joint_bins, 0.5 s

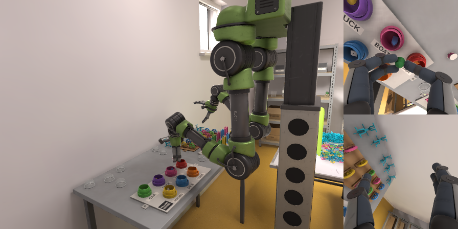R joints 17 -5 138 0 -109 0, 515 -355 224, 86 -27 -43, 42 -12 90, 126, tips 0 -75 146, 12 74 147, -12 74 147. L joints -9 -11 127 25 -83 143, 414 121 69, 1 0 -100, 64 -77 0, 9, tips 0 14 129, 12 -15 131, -12 -10 130. Torso joints 593. Base. Camera -166 953 532, 57 -80 -21, -82 -57 -6

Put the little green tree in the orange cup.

128 128 127 128 128 128 255 128 128 128 128 128 128 128 128 128 109 86 145 120 157 135 0 128 128 128 128 128 128 128 129 128 128 128 128 128
